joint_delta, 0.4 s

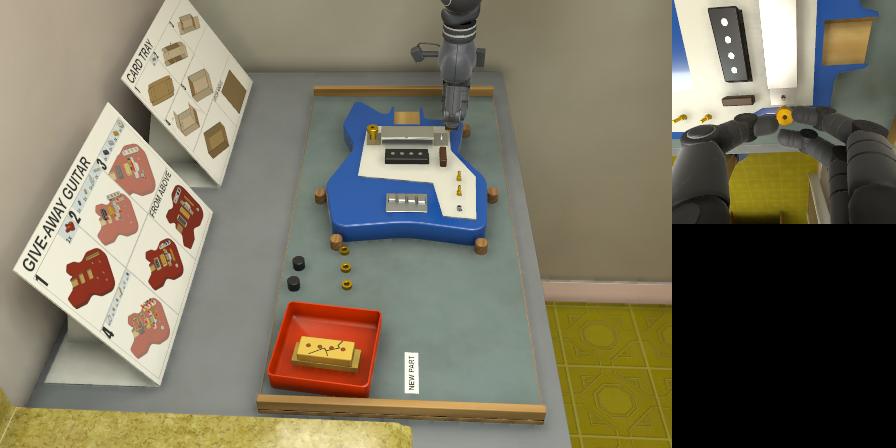R joints 131 50 -135 106 -73 21 -141, 730 -421 104, -1 0 -100, 17 -99 -1, 6, tips 0 -18 159, 15 18 161, -15 3 157. Torso joints 547. Base. Camera 490 762 911, 29 -68 -67, -93 -35 -5

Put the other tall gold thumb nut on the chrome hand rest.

R489491503488505500500494t500506496i500490494m500500500 B500500500
